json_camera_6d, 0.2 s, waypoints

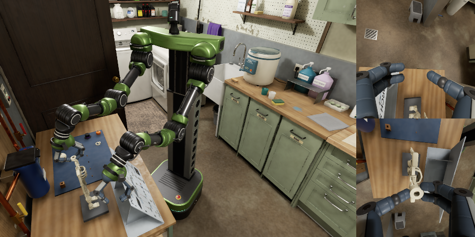R -485 191 952, 10 77 63, 78 -45 43, 15, tips 0 -16 129, 12 16 131, -12 16 131. L -241 320 778, 0 100 3, -86 2 -50, 40, tips 0 29 129, 12 -28 131, -12 -28 130. Base. Camera 1069, 2 -83 -55
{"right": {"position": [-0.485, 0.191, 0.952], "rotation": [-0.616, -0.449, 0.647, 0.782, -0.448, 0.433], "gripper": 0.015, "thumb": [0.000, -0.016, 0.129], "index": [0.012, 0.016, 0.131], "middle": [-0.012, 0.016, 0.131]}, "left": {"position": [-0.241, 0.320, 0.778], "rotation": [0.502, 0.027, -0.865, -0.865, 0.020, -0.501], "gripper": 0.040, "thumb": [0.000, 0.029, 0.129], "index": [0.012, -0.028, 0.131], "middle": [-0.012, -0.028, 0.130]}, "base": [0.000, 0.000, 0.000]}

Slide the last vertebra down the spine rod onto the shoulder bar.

{"right": {"position": [-0.486, 0.196, 0.956], "rotation": [-0.616, -0.450, 0.647, 0.782, -0.448, 0.433], "gripper": 0.000, "thumb": [0.000, -0.010, 0.126], "index": [0.012, 0.009, 0.127], "middle": [-0.012, 0.007, 0.126]}, "left": {"position": [-0.241, 0.320, 0.778], "rotation": [0.502, 0.026, -0.865, -0.865, 0.021, -0.501], "gripper": 0.040, "thumb": [0.000, 0.029, 0.130], "index": [0.012, -0.028, 0.131], "middle": [-0.012, -0.028, 0.131]}, "base": [0.000, 0.000, 0.000]}
